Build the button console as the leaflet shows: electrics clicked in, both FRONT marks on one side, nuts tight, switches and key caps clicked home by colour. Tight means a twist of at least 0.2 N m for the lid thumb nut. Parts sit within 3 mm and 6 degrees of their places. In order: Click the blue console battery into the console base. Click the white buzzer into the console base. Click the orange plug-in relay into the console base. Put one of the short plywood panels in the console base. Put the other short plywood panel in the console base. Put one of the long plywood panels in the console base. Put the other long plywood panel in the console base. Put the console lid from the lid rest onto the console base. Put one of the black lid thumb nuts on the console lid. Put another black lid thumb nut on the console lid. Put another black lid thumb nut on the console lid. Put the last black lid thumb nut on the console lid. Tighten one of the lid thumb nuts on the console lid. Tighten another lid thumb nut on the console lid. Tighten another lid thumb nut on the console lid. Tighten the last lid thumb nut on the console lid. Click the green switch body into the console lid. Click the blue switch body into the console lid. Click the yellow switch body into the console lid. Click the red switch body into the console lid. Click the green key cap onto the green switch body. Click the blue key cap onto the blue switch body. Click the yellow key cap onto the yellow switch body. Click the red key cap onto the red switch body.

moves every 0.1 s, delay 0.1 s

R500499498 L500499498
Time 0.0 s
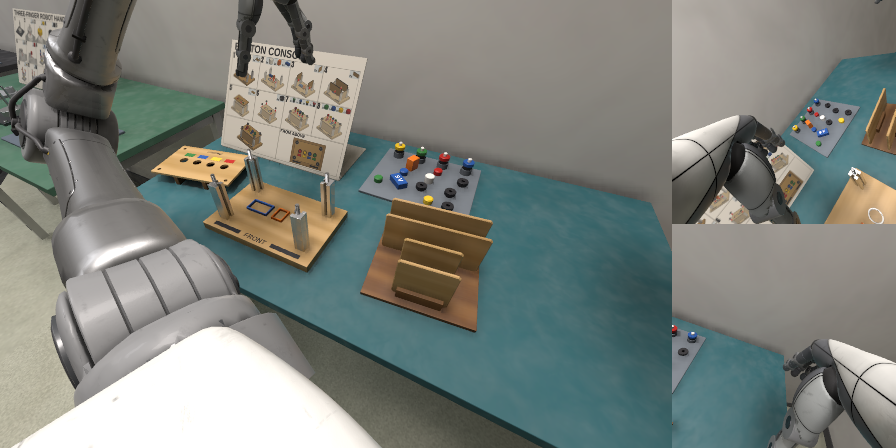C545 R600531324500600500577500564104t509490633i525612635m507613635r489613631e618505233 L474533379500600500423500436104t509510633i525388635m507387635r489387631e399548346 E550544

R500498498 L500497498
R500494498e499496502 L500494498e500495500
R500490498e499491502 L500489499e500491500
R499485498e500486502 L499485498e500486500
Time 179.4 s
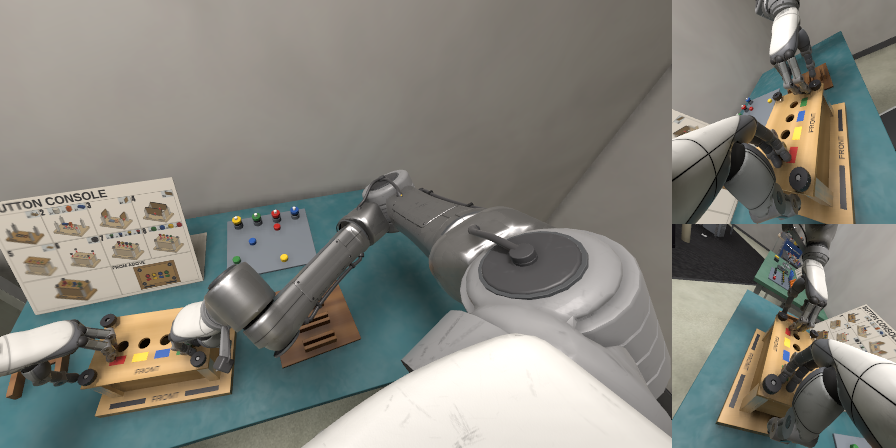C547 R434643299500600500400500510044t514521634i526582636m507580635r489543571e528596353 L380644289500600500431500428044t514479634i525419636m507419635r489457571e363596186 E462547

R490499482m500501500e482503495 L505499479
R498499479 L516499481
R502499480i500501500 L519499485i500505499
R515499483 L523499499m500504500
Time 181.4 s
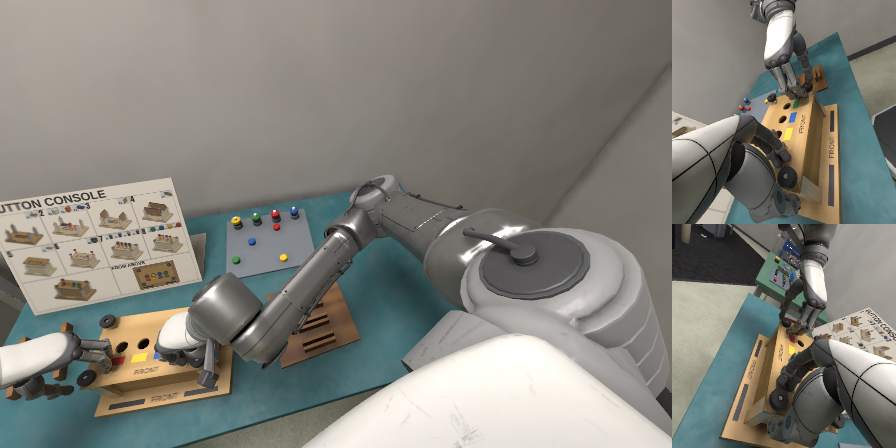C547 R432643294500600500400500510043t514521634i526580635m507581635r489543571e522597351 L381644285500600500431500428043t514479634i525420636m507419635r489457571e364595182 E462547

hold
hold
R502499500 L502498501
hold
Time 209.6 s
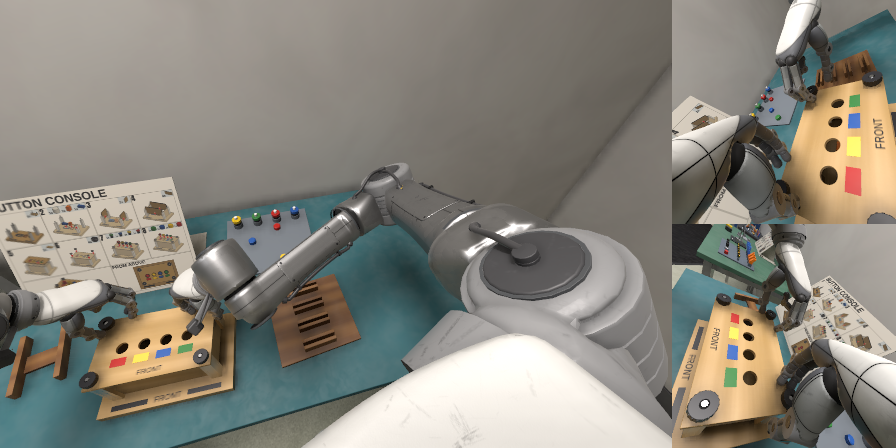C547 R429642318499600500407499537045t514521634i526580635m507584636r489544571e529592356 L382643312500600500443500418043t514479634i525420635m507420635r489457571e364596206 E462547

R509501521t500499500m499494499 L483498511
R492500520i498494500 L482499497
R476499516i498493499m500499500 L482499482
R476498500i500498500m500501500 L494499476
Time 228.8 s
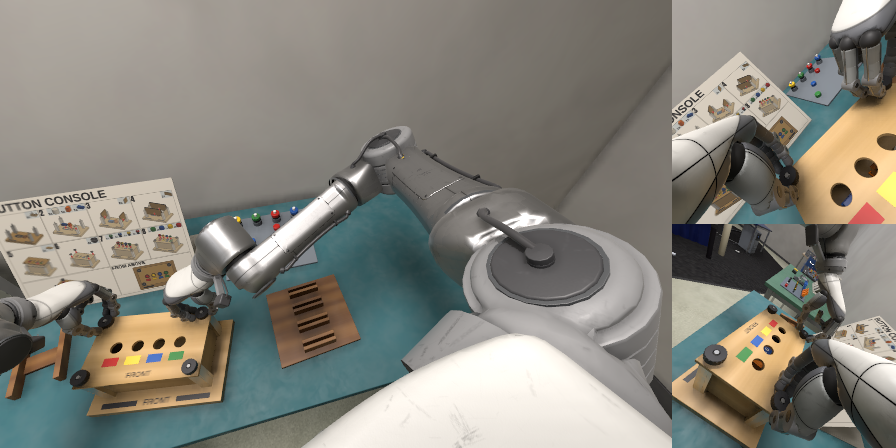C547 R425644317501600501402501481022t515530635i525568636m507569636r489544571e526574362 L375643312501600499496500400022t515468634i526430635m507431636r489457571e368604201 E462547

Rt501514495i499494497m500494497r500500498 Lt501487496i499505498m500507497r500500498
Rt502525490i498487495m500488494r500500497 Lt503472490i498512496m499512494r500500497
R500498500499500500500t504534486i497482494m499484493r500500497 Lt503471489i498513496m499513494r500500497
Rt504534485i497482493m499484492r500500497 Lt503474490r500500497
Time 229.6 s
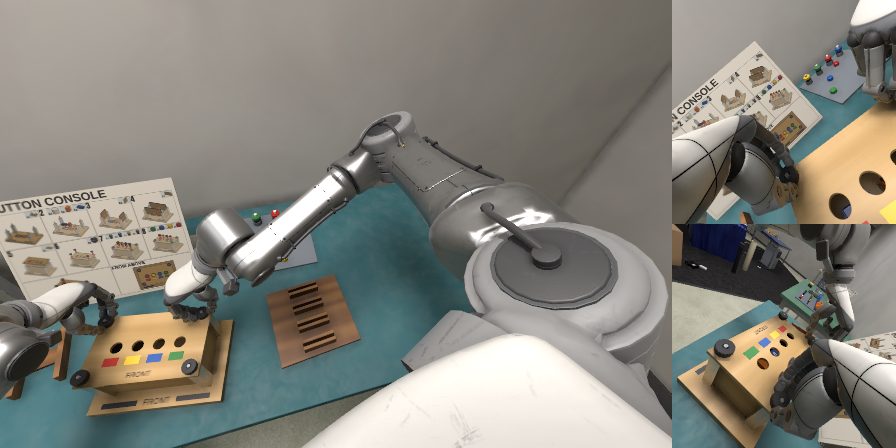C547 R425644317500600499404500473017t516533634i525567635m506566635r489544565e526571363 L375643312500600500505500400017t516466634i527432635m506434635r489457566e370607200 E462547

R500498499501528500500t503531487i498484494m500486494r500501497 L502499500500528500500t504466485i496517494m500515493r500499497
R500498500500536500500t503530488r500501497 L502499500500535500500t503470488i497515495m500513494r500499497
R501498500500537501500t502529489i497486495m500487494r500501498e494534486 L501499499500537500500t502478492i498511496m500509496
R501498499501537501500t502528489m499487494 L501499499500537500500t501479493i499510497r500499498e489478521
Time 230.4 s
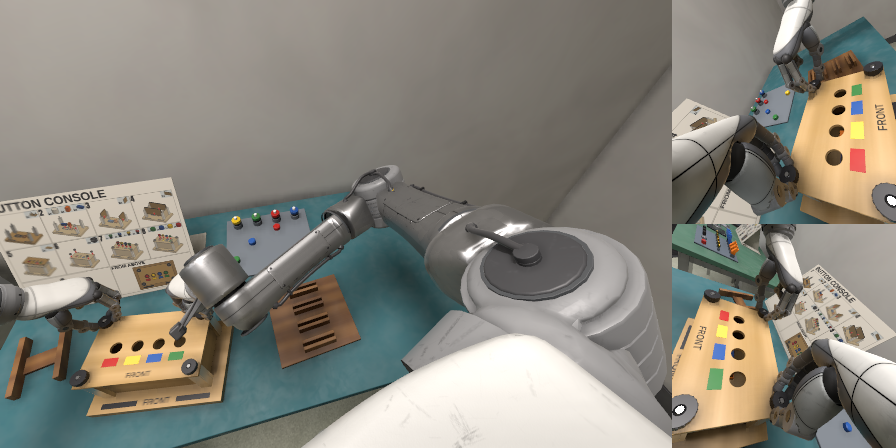C547 R425643317500600499416500554018t516533634i527566635m506567635r489546560e522595353 L375643312499600501428500430017t516466633i526430636m506434635r489454560e361590210 E462547

R502499500501535499500t502526491 L504498498499535500500t502470487m500511495
R502499500501522500500t502527491 L504498497499523500500t502470488i497520493m500509496
R503499500501509500500t502527490i498491497m500487494 Lt502471488i498521493m500504498
Rt502527490i498493497 L503498498t502473489m500501499
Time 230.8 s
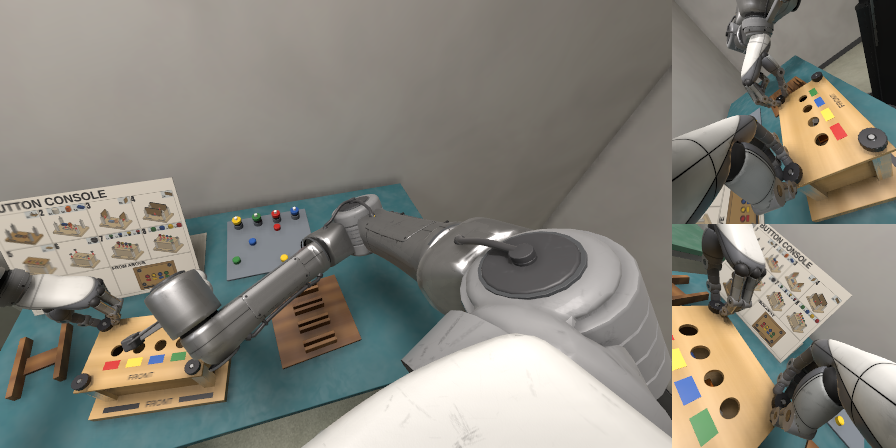C547 R425643317499600499448501585017t516532634i526563634m506568635r489546560e513604344 L375644312501600501405501469012t516464633i524429636m506442632r488453560e363587222 E462547

R503499501501501499500t502526490 Lt501475490i499519494m500500499
Rt502526490 Lt501477491i498517494m500499500
Rt502527490i498492497m499485493 Lt500478492i498518494m500498501
Rt502521493i498494498m499488495 Lt500484495i499514496m500499501
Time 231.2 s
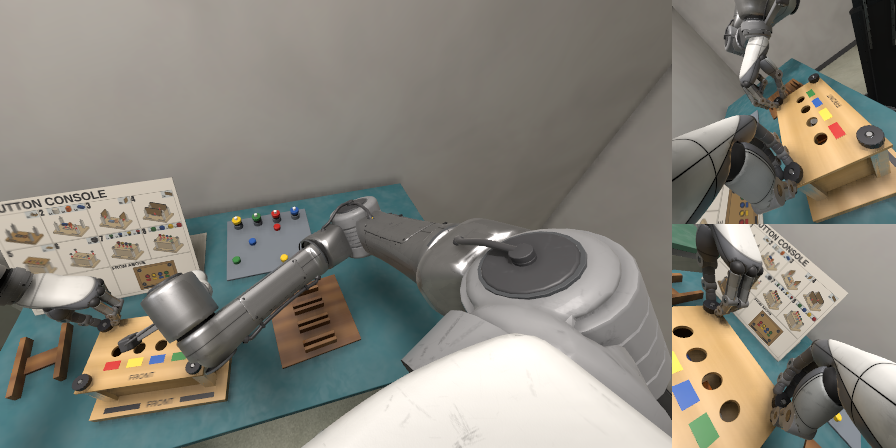C547 R425643317500600500450500586017t516533634i526563634m508569635r489546560e512604344 L375644313501600500405501470012t516463633i525429636m507441632r488453560e363587222 E462547

R503498501t500507498i499498499m499496498 Lt500494499i500505499
Rt500499500i500501500m499500500 Lt500500499i500499500m500501499
R502498501m500501500 L502498499t500500499m500500499
Li500499500m500499500
R502498500t500500499i500501500m500501500 L502498499t500500499i500499500m500498500
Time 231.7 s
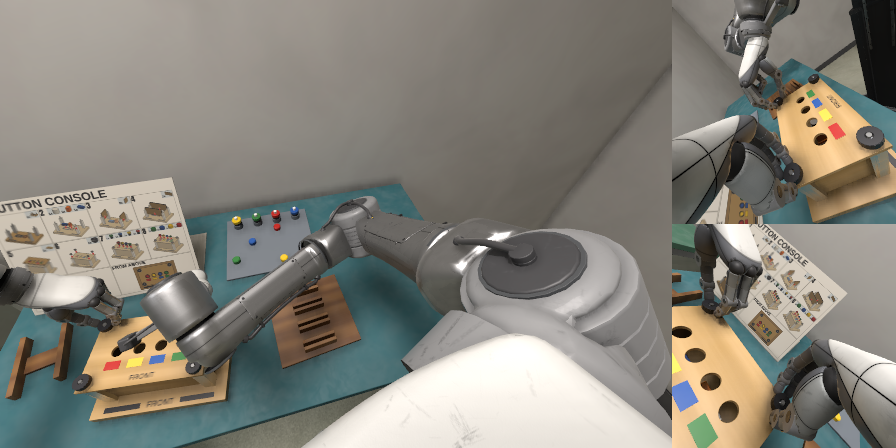C547 R425643317500600500450500586022t515530634i526565635m507570636r489546560e512604344 L375643312501600500405501470016t516466633i525427636m506440632r488453560e363587222 E462547

R502497500t500498500i500503500m500503500 L502497499t500502500i500497500m500496500
R502489500t499495500i500509500m500506500r500499503 L501490499t499506500i500494499m500488501r500501503
R502482504t499491500i499513500m500509500r500498506 L500482497500498501500t498511501i500492499m500481502r501503506
R503482519t498490500i500513501m500510500r500497507e506486513 L492476488500489501500t498511501i500493500m500483503r501503507
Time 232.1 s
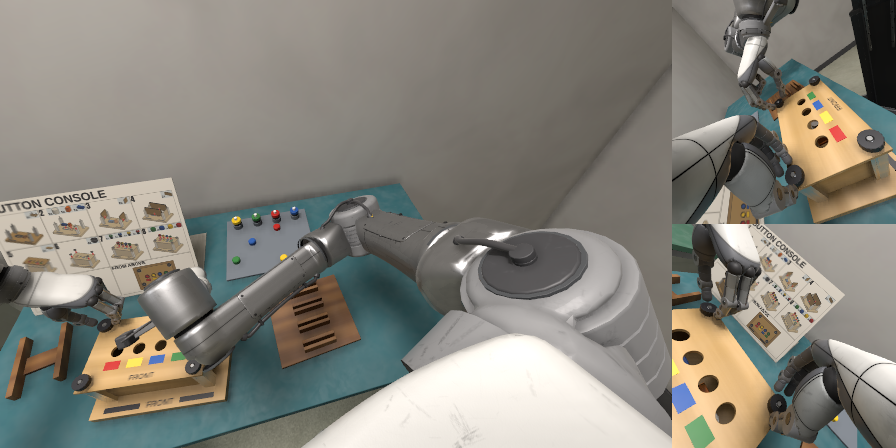C547 R425640318500600500450500587030t515527634i526571635m507574636r489546562e512604344 L375641312500600500405500470027t515470633i525423635m506432633r488454562e362586222 E462547

R504486537t498490500i500512501m500510500r500498507e516481519 L484475478500479500500i500496500m500491502r501502507
R505494553t499493500i500508501m500508500e526481521 L479480471500473499500i501500500r500500505
R506501562i500505500r500500503e531482519 L478486469500470499500i500502500
R507506566e530484516 L479491470500468500500r500500502
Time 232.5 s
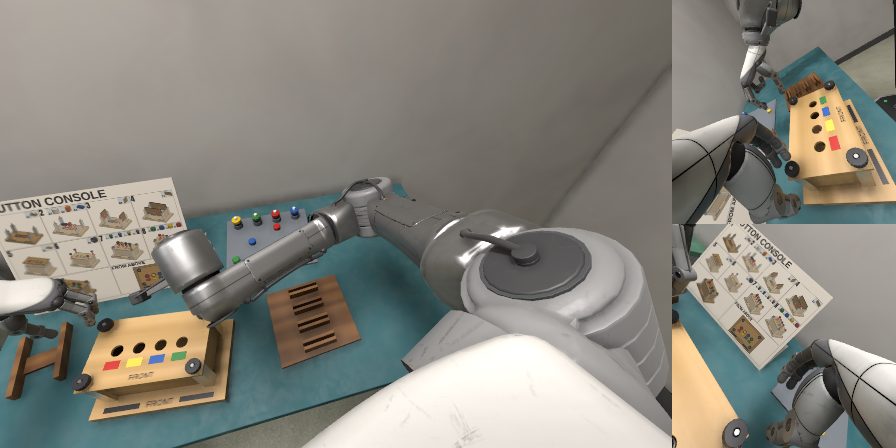C547 R427637338501600500450500586055t513515634i526586636m507587636r489543570e521595353 L367631302500600500422500437044t514479634i526419635m506419635r489456570e357581202 E462547

R507507567500501501500e527485513 L481493472500468500500
R507509568e523487510 L482494473500468500500
R506510568e518489508 L482495473500468500500
R506511567e513490506 L482495473500468500500
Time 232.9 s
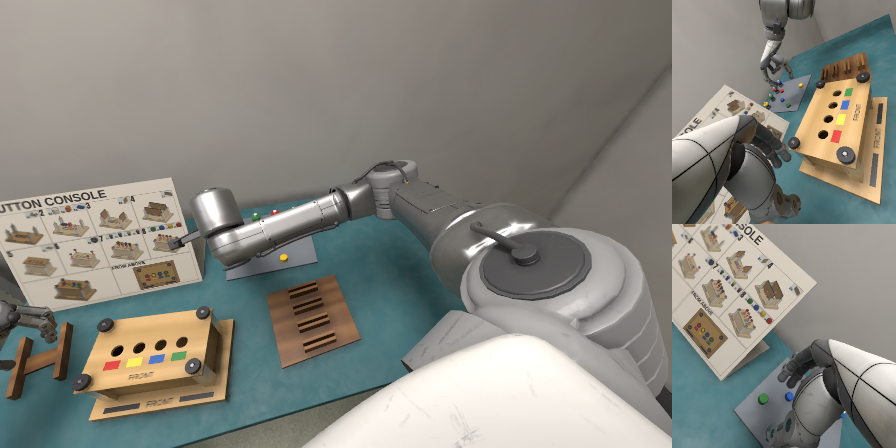C547 R429641366501600499450501587057t513514634i526587636m507587636r489543571e530589357 L358629290500600500459500409044t514480634i525420635m506419635r490457571e357578182 E462547

R507510566e508491505 L481496473500468500500
R507511566e503493504 L480496473501468500500e509499466
R507512565e497495502 L480497471500468500500e510502468
R506512559501501501500e492497500 L479498469500469500500
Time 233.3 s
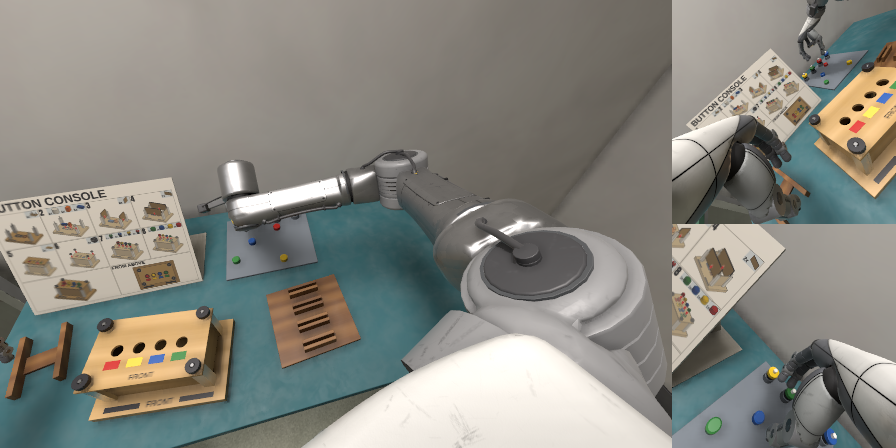C547 R431645394501600499450501587057t513514634i526587636m507587636r489543571e532585359 L349627279501600500505500400044t514480634i525420635m506419635r490457571e360576166 E462547

R505512551e488499499 L478499468500471501500
R504513538e488502498 L481503472500478501500
R503512526 L486506479499485500500
R502508513 L493505489499492500500
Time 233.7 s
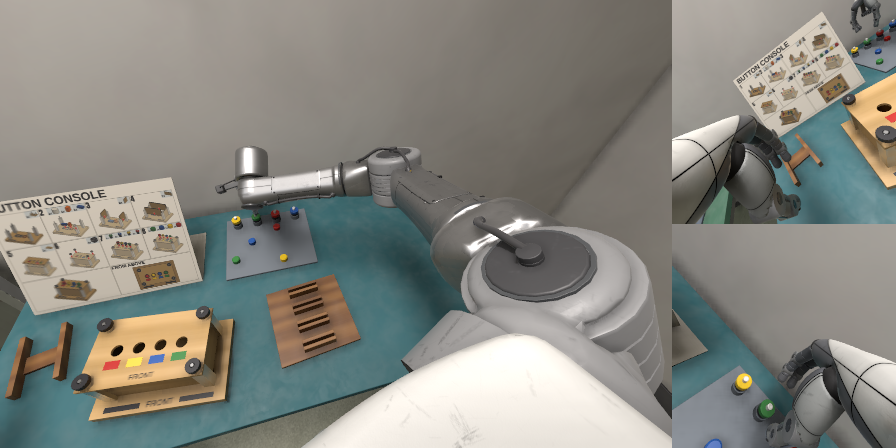C547 R432650411501600499451501587057t513514634i526587636m507587636r489543571e528585359 L341628268501600501537500407044t514480634i525420635m506419635r490457571e364575156 E462547

hold
hold
R502500499
hold
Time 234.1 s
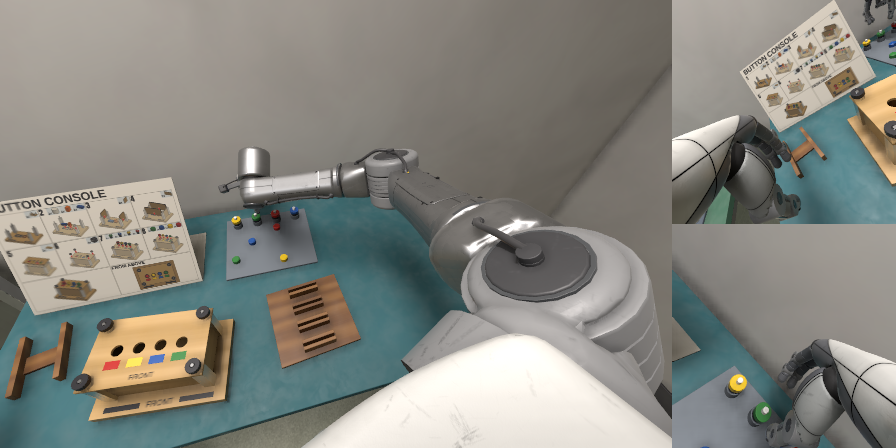C547 R432651412500600500451500587057t513514634i526587636m507587636r489543571e528585359 L341629267500600500539500408044t514480634i525420635m506419635r490457571e364576155 E462547

hold
R501502499t501505500i500496500m499496500
R501506500t501506500i500495500m499494500
R501510500t501506500i500495500
R501513500t501504500i500494500m500494500
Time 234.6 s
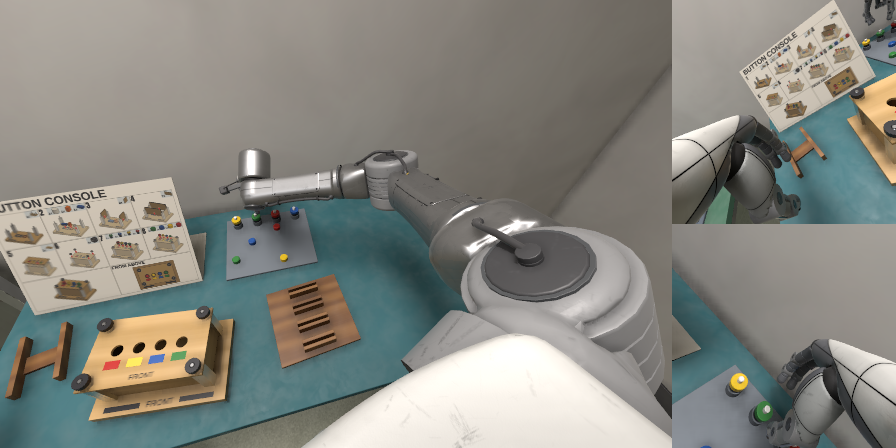C547 R432653412500600500451500587050t513518634i526584636m507584636r489543571e528586358 L341629267500600500539500408044t514480634i525420635m506419635r490457571e364576156 E462547

R501516500t501504500i500494500m500494500
R501518500i500494500m500494500
R501517500t501504500i500494500m500494500
R501515499t501504500i500494500m500494500
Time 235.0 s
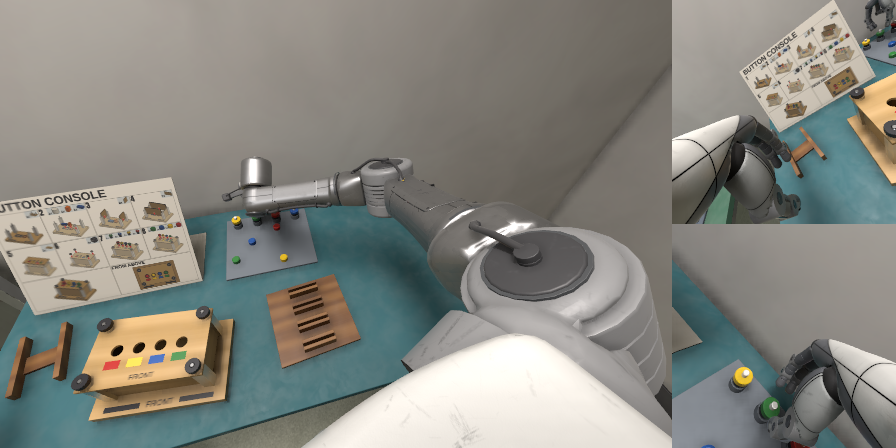C547 R432660413500600500451500587038t514523634i526577636m506577636r489543571e526590356 L341629267500600500539500408044t514480634i525420635m506419635r490457571e364576156 E462547

R501511499501500501500t501504500i500494500m500494500
R502508500t501504500i500494500m500494500
Rt501504500i500494499m500494499
Rt501504500i500494499m500494499
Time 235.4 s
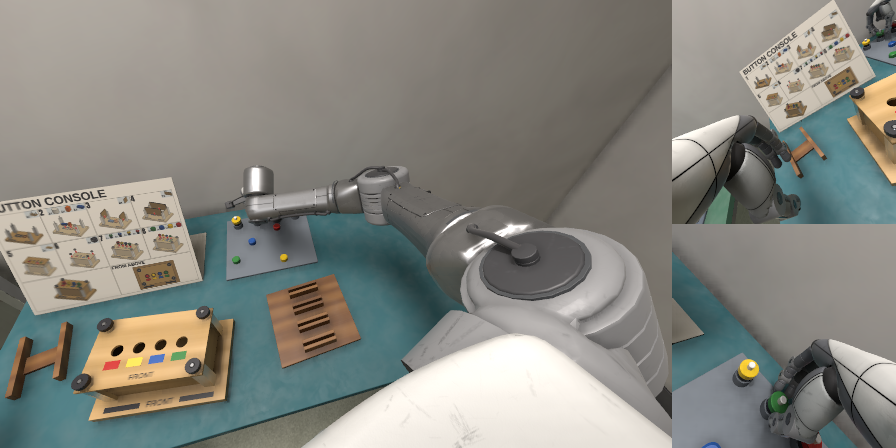C547 R432665413500600500451500587026t515527634i526569636m506569636r489543571e525593354 L341629267500600500539500408044t514480634i525420635m506419635r490457571e364576156 E462547

R501500499t500504499i499497499m500498499
Rt501515496i498494498m500494497r500501498
Rt502524493i498490497m500490496r500500497
Rt502526492i498488496m500489495r500500497
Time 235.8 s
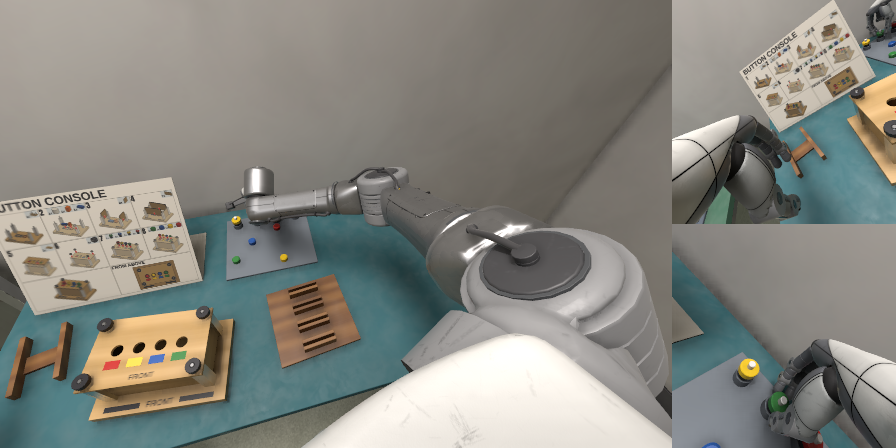C547 R432665413500600500451499587022t515528634i526567635m506567635r489543570e524593354 L341629267500600500539500408044t514480634i525420635m506419635r490457571e364576156 E462547

Rt502525492i498487496m499488495r500500497
Rt502525492i498486496m499487495r500500497
R501498499t502525492r500500497
R501489499t502525492r500501497
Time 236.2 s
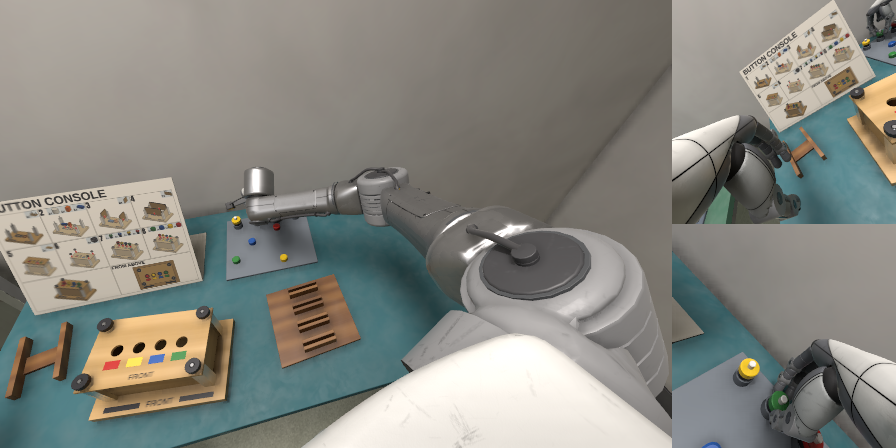C547 R432665413500600500451499587020t515530634i526566636m506566635r489544566e524593354 L341629267500600500539500408044t514480634i525420635m506419635r490457571e364576156 E462547

R501478499t502525491r500501497e502487507
R501465493500499500500t502525491i497487495r500501497
R500457484500498500500t502525491
R498456468499497500500t502525492r500501498
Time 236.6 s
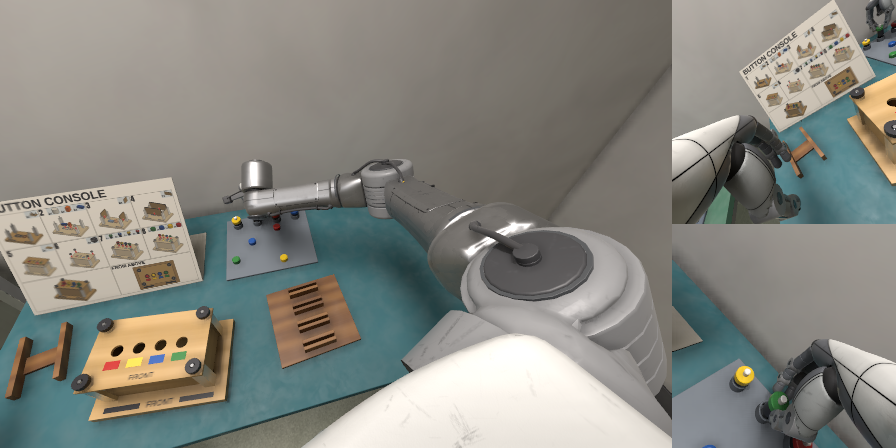C547 R432658411499600501451499587020t515530634i526566636m506566636r489545562e527589357 L341629267500600500539500408044t514480634i525420635m506419635r490457571e365576155 E462547

R495460453499495500500t502525492
R493468442499494499500t502525492r500502499e507489505
R493475437499494499500t502525492
R492480435499493499500t502525492
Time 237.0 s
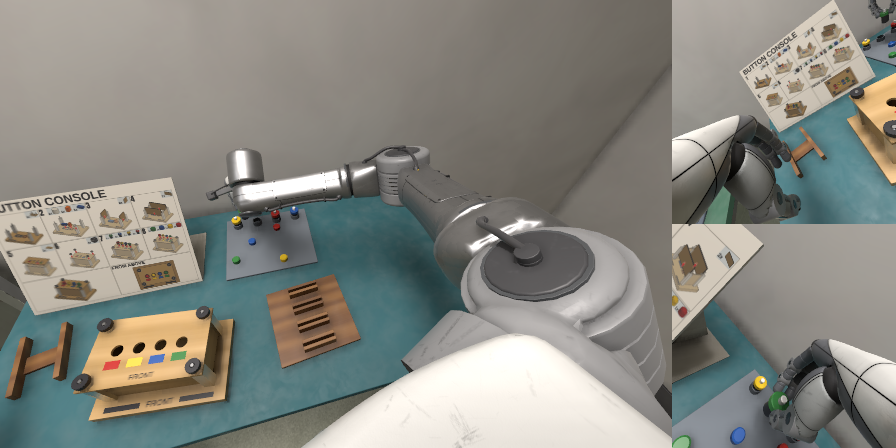C547 R430641394499600501445499584020t515530634i526566636m506566636r489546560e533584360 L340629267500600500539500408044t514480634i525420635m506419635r490457571e364576156 E462547

R492484434499493499500t502525492
R492486433499493499500t502525492e488503498
R492487433499493500500t502525492e484503497
R492487432499492500500t502525492
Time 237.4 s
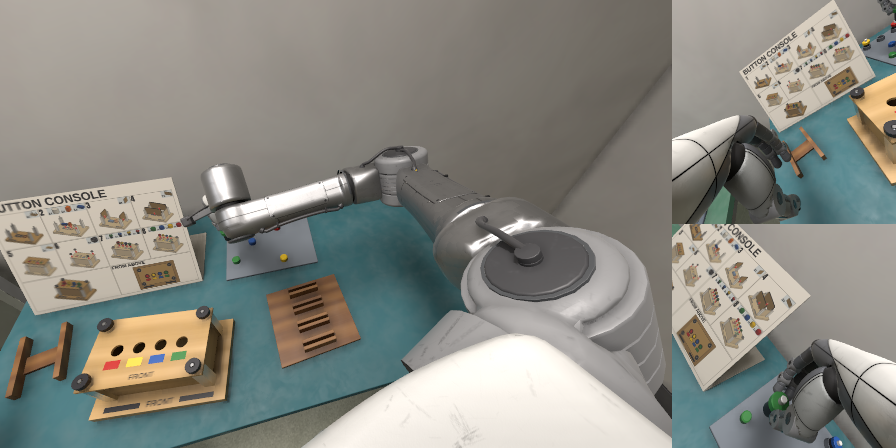C547 R426634367499600501438499578020t515530634i526566636m506566636r489547560e532584360 L340629267500600500539500408044t514480634i525420635m506419635r490457571e364576156 E462547

R492487432499492499500t502525492
R492488432499493499500t502525492
R492489433499493499500t502525492e467507490
R492492432499493499500t502525492e463507487
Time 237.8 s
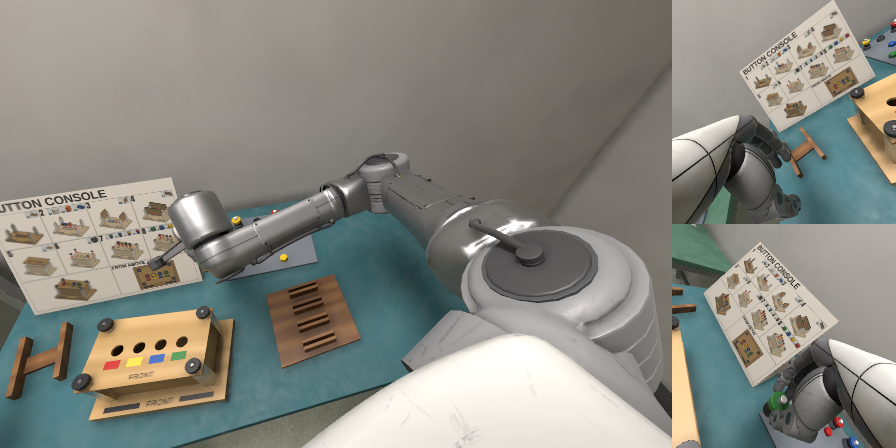C547 R422629336499600501429499571020t515530634i526566636m506566636r489547560e519588356 L340629267500600500539500408044t514480634i525420635m506419635r490457571e364576156 E462547

R492496433499494499500t502525492e461510483
R494505439499495500500t502525492e465514480
R495513450500496500500t502525492
R497520468t502525492
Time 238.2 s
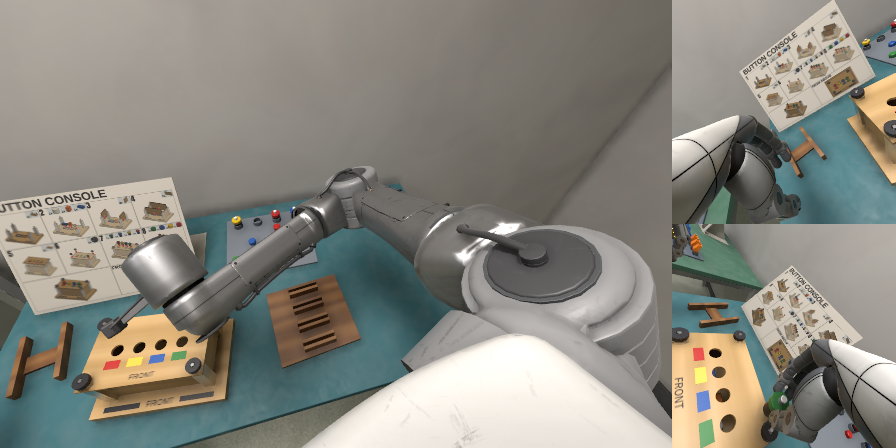C547 R419629310500600500424499565020t515530634i526566636m506566636r489547560e505593349 L341629267500600500539500408044t514480634i525420635m506419635r490457571e364576156 E462547

R499521483499498500500t502525492
R502514494499499500500t501525492
Rt501525492
Rt501525492
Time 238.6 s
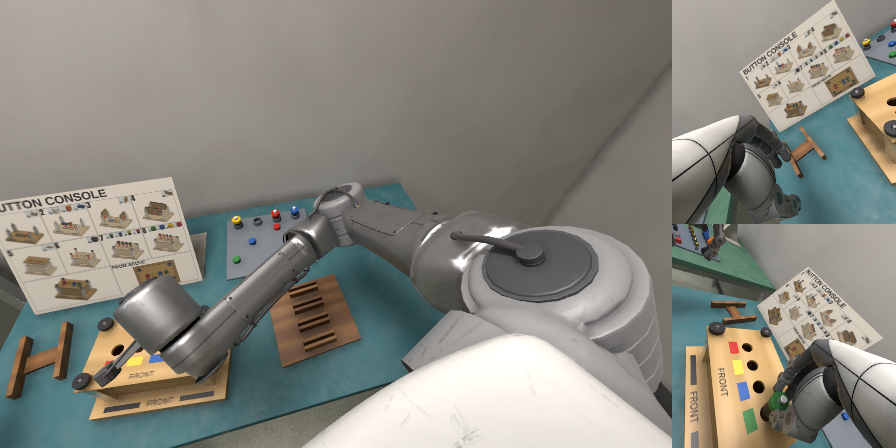C547 R418636303500600500422500563020t515530634i526566636m506566636r489547560e504597346 L341629267500600500539500408044t514480634i525420635m506419635r490457571e364576156 E462547

R501499499t501525492 L501499499
Rt501525492
R502501500t501525492
R503503500t501525492
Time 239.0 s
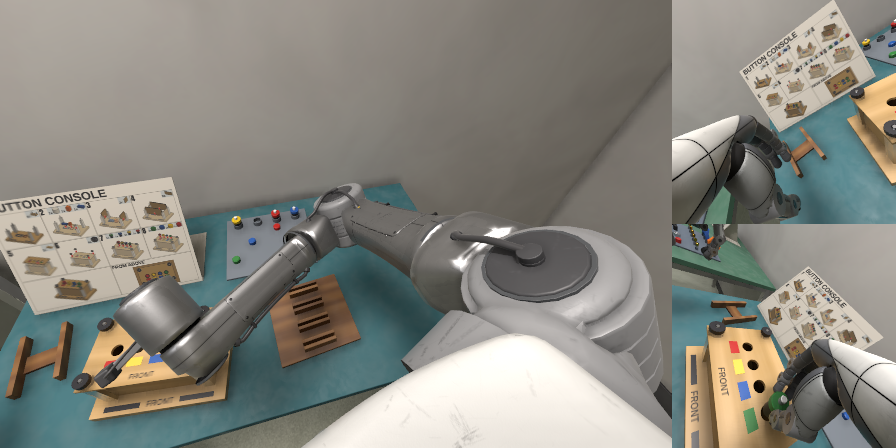C547 R418636303500600500422500563020t515530634i526566636m506566636r489547560e504597346 L341629267500600500539500408044t514480634i525420635m506419635r490457571e364576156 E462547

R504504500t501525492
R503505500t501525492
R502505500t501525492
R501504500t501525492
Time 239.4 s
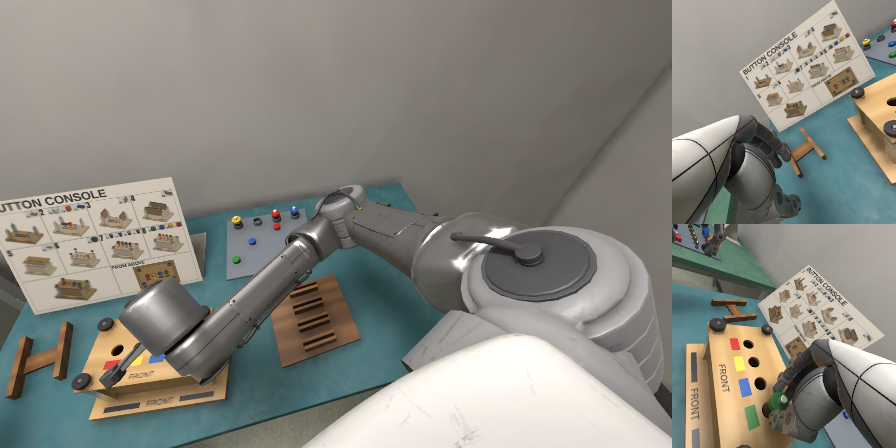C547 R418638303500600500422500563020t515530634i526566636m506566636r489547560e505598345 L341629267500600500539500408044t514480634i525420635m506419635r490457571e364576156 E462547

R501504500t501525492
R501504499t501525492
R501504499t501525492
R502504500t501525492
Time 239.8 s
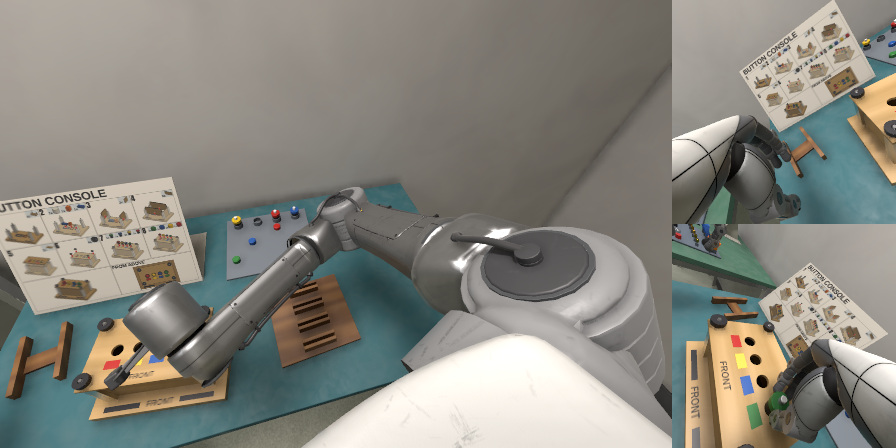C547 R418640303500600500422500563020t515530634i526566636m506566636r489547560e506599345 L341629267500600500539500408044t514480634i525420635m506419635r490457571e364576156 E462547

R502505500t501525492
R502505500t501525492e500499500
R501504500t501525492
R501504500t501525492
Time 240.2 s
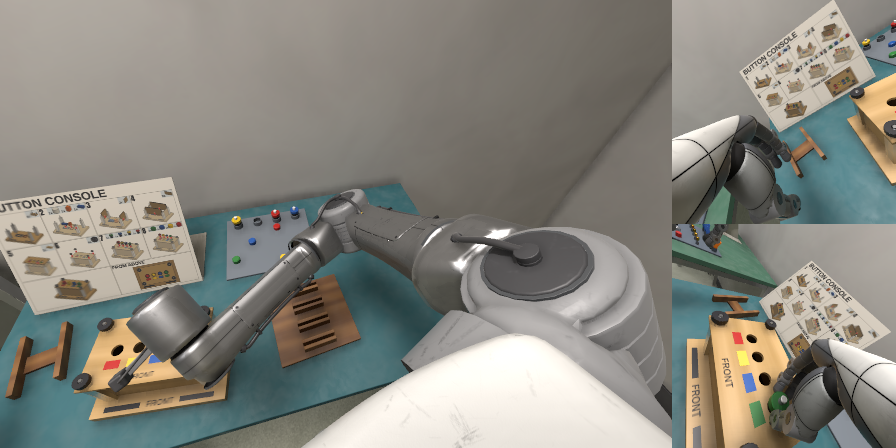C547 R418643303500600500422500563020t515530634i526566636m506566636r489547560e506600345 L341629267500600500539500408044t514480634i525420635m506419635r490457571e364576156 E462547

Rt501525492
Rt501525492
Rt501525492
Rt501525492
Rt500522493i498489496m500490495
Rt500509498i499495499m500496498
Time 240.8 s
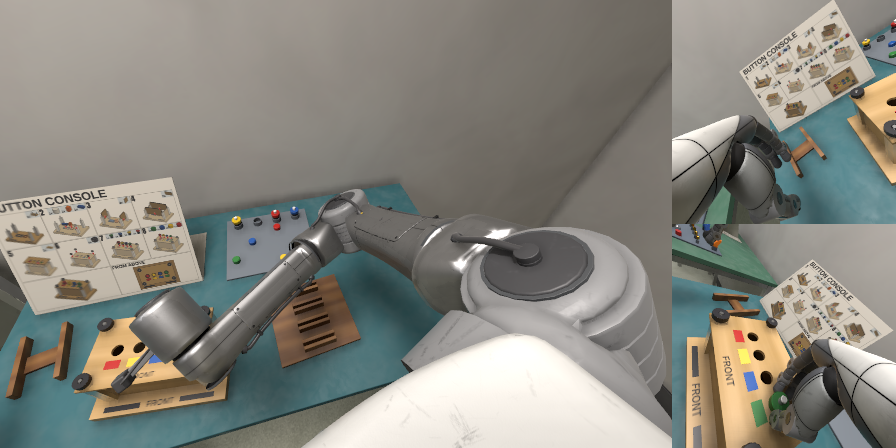C547 R418644303500600500422500563020t515530634i526566636m506566636r489547560e507600345 L341629267500600500539500408044t514480634i525420635m506419635r490457571e364576156 E462547

Rt500499500i500501500m499500500
Rm500501500
R502498499i500501500
Rt500500499i500501500m500501500
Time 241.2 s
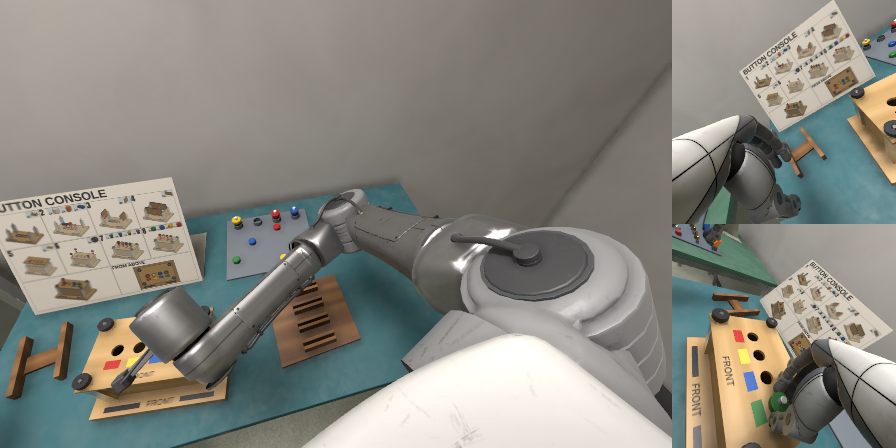C547 R418644303500600500422500563024t515527634i526568636m506568636r489547560e507600345 L341629267500600500539500408044t514480634i525420635m506419635r490457571e364576156 E462547

R501498500t500498500i500502500m500502500
R501492500t499495500i500507500m500507500r500499502
R501485500t499492500i500511499m500511499r500498506
R497484503t499493500i499510499m500510499r500497507
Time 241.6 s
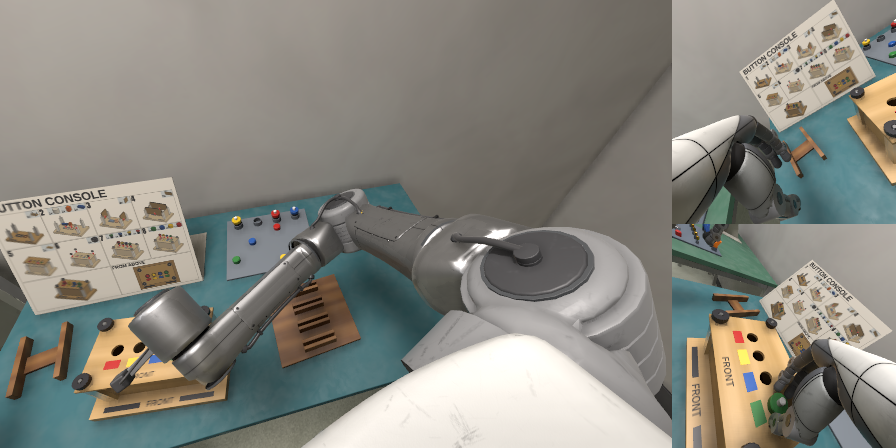C547 R418642303500600500422500563029t514525634i526571636m506571636r489547561e506600345 L341629267500600500539500408044t514480634i525420635m506419635r490457571e364576156 E462547

R491488508t499497500m500506500r500498507
R488493511t500500501i500502500r500499505
R488499512
R492502508t500501500r500500502e497495502
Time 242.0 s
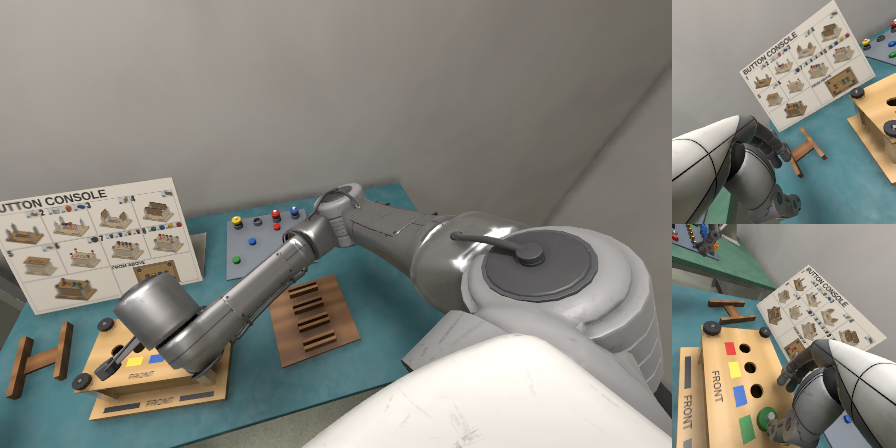C547 R414638307500600500422500563045t513520634i526581635m506581635r489544570e504597346 L341629267500600500539500408044t514480634i525420635m506419635r490457571e364576156 E462547

R498504503
R501505501
R502505500
hold
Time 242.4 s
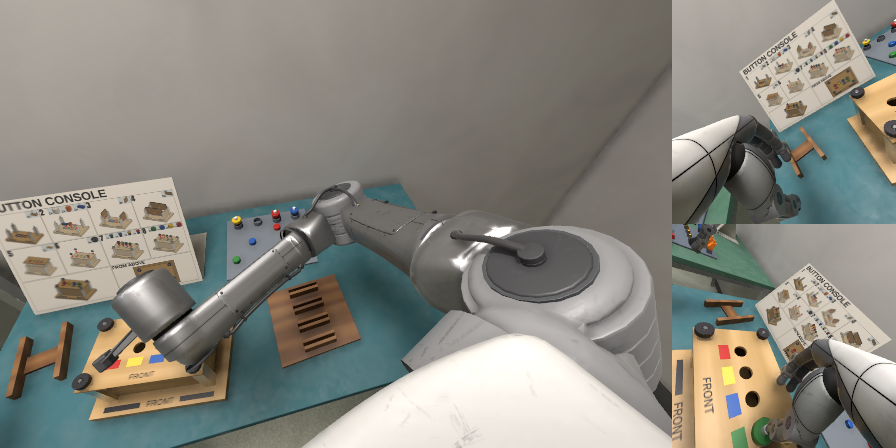C547 R412639308500600500422500563044t514520634i526581635m506581635r489544571e504596346 L341629267500600500539500408044t514480634i525420635m506419635r490457571e364576156 E462547

R502505500
hold
Rt500500501
hold
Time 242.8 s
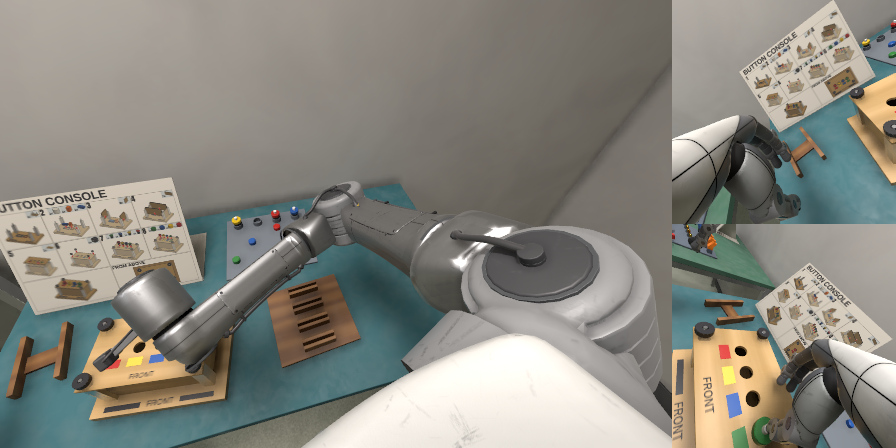C547 R412639308500600499422501563044t514521634i526580635m506581635r489544571e503596346 L340629267500600500539500408044t514480634i525420635m506419635r490457571e364576156 E462547

hold
R502495501t500499501i500502501m500502500
R504487505t499495500i500505500m500505500
R510483520501501501500t499493500i500506500m500506500
R519487536500503501500e526487518
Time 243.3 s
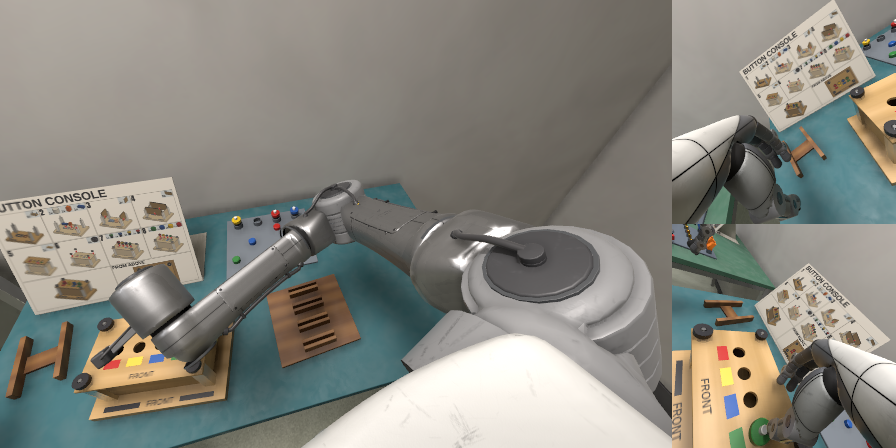C547 R413636310500600500422500563050t513518635i526584635m506584636r489544571e506594348 L341629267500600500539500408044t514480634i525420635m506419635r490457571e365576156 E462547

R525494549500504500500t500498500e538487521
R528501557500504500500e544488520
R528505560500505500500e546490517
R528507561500506500500e544490513
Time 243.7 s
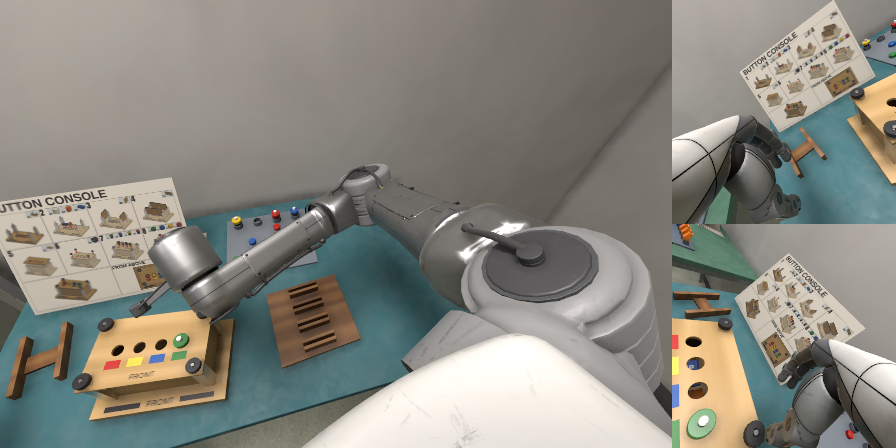C547 R421634328500600500426500567056t513515634i526587635m506587636r489544571e519590355 L341629267500600500539500408044t514480634i525420635m506419635r490457571e364576156 E462547

R528507560500507500500e541490510
R528508560501507501500e539490507
R529509560501507501500e535491505
R529508561500507500500e531490504
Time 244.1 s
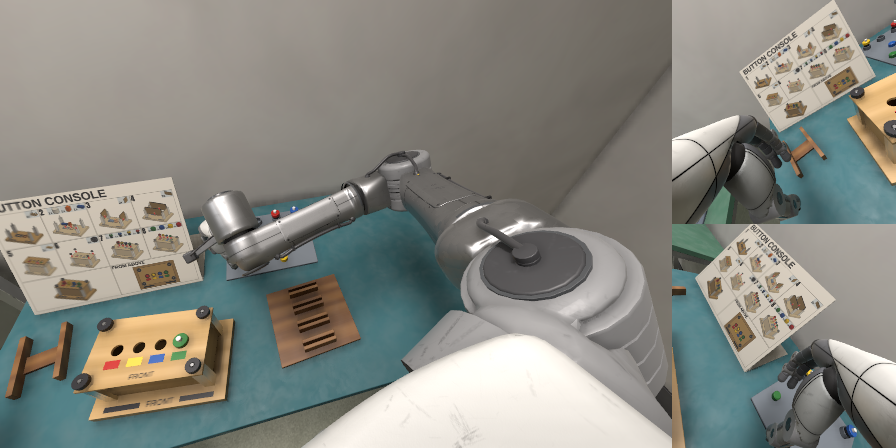C547 R434638357500600500433500574056t513515634i526587635m506587636r489544571e541585360 L340629267500600500539500408044t514480634i525420635m506419635r490457571e364576156 E462547

R529509560500507500500e527490503
R528508560501508501500
R528508560501507500500
R528509560500507500500
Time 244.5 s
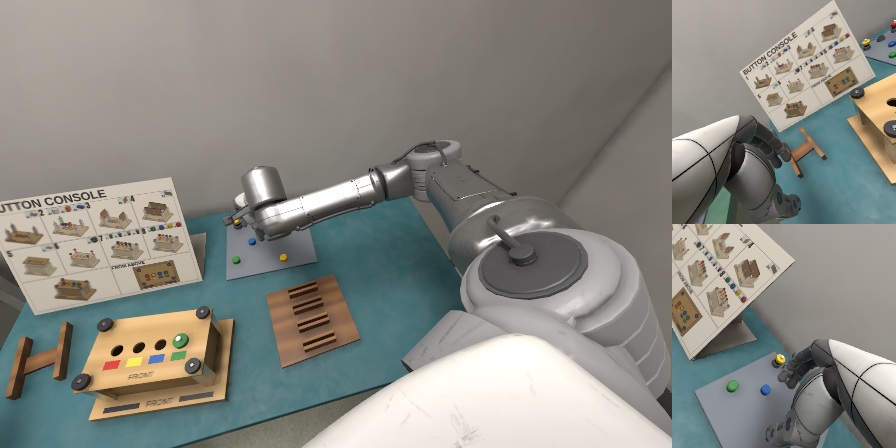C547 R444642379500600500440500580056t513515634i526587635m506587636r489544571e549582360 L340629267500600500539500408044t514480634i525420635m506419635r490457571e364576156 E462547

R528509560501506501500
R528510558501506501500e507494501
R525510553501505500500
R521510546501504500500
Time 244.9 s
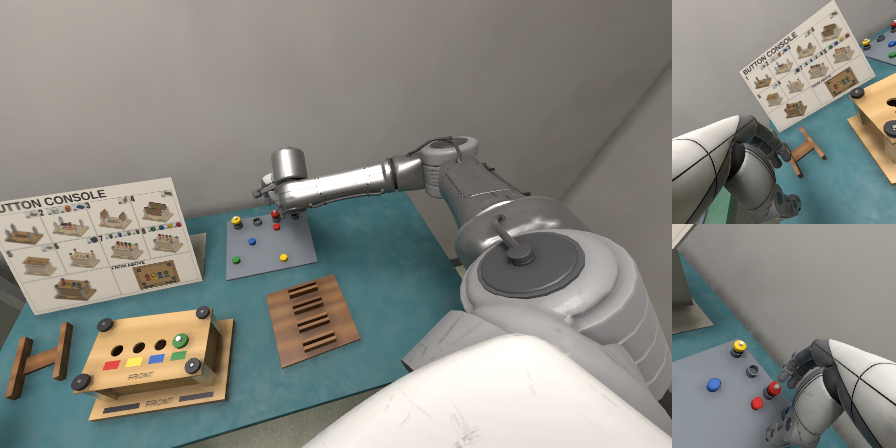C547 R457647407500600499448501586056t513515634i526587635m506587636r489544571e555578361 L340629267500600500539500408044t514480634i525420635m506419635r490457571e364576156 E462547

R516512534
R511511522
R506507510501501500500
hold
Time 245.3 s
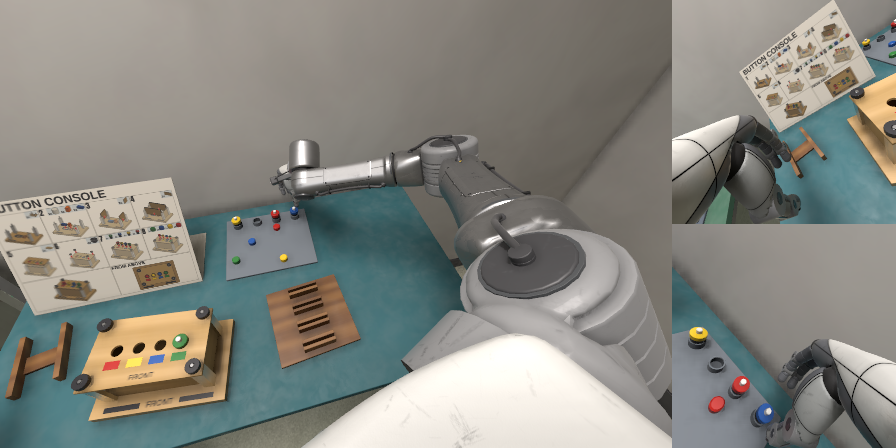C547 R463652420500600499450501587056t513515634i526587635m506587636r489544571e554580360 L340629267500600500539500408044t514480634i525420635m506419635r490457571e364576155 E462547

hold
hold
hold
hold
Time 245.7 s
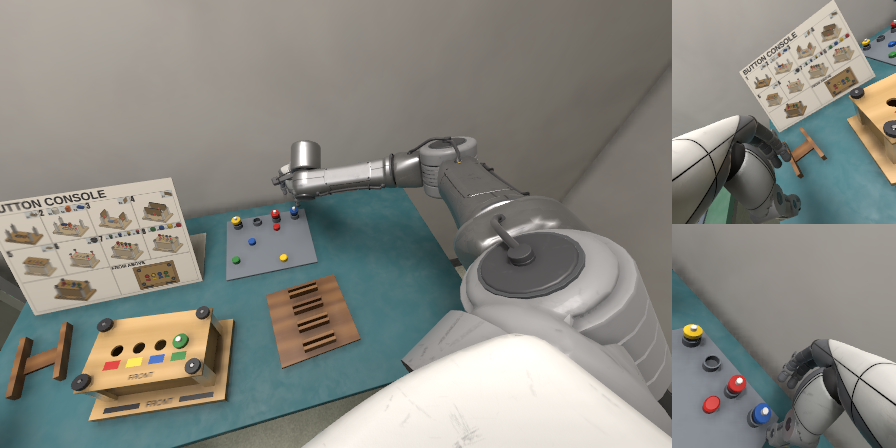C547 R463652421500600500451500587056t513515634i526587635m506587636r489544571e554580360 L340629267500600500539500408044t514480634i525420635m506419635r490457571e364576156 E462547

R500500499
hold
R500499499
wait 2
R501502499t501504500i500496500m500496500
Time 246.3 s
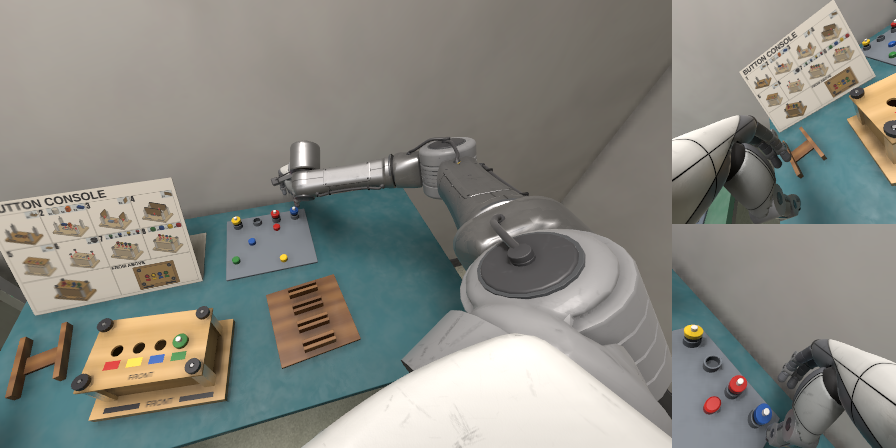C547 R463652420500600500451500587056t513515634i526587635m506587636r489544571e554580360 L340629267500600500539500408044t514480634i525420635m506419635r490457571e364576156 E462547

R501505499t501506500i500495500m500495500
R502510500500500501500i500495500m500495500
R502513500t501505500i500495500m500495500
R502516499t501505500i500495500m500495500
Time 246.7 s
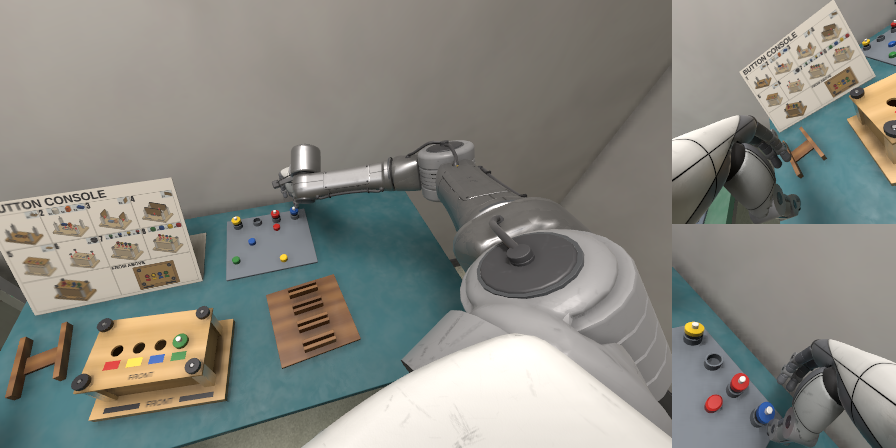C547 R463655420500600500451500587046t514520634i526582635m506582635r489544571e553582360 L340629267500600500539500408044t514480634i525420635m506419635r490457571e364576156 E462547

R502517499i500495500m500495500
R502517499t501505500i500495500m500495500
R501515499t501505500i500495500m500495500
R501511500t501505500i500495500m500495500
